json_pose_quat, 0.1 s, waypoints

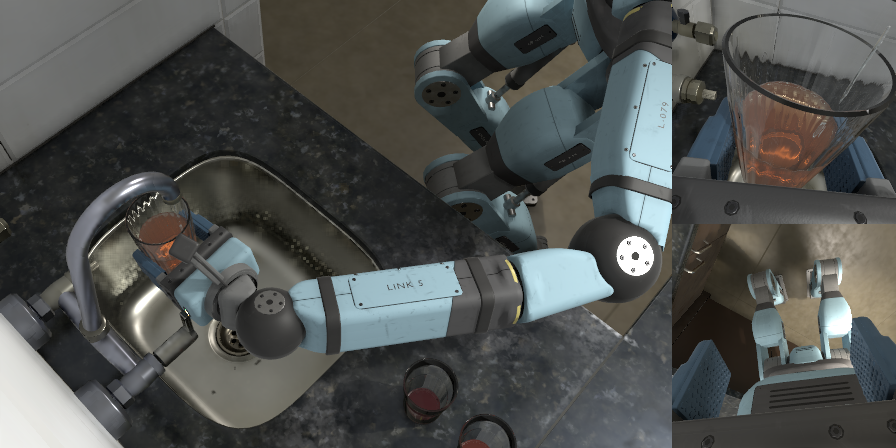R 430 6 437, 0 0 -100, 0 -100 0, 94. L 674 615 204, 71 -68 -18, -68 -73 4, 63. Camera 505 1044 974, -3 -51 -86, -100 3 2
{"right": {"position": [0.430, 0.006, 0.437], "rotation": [0.001, -1.000, 0.000, -0.001], "gripper": 0.094}, "left": {"position": [0.674, 0.615, 0.204], "rotation": [0.251, 0.718, -0.268, 0.591], "gripper": 0.063}}

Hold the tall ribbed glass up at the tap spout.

{"right": {"position": [0.432, 0.007, 0.435], "rotation": [0.000, -1.000, 0.000, 0.000]}, "left": {"position": [0.686, 0.611, 0.204], "rotation": [0.265, 0.708, -0.292, 0.586], "gripper": 0.053}}
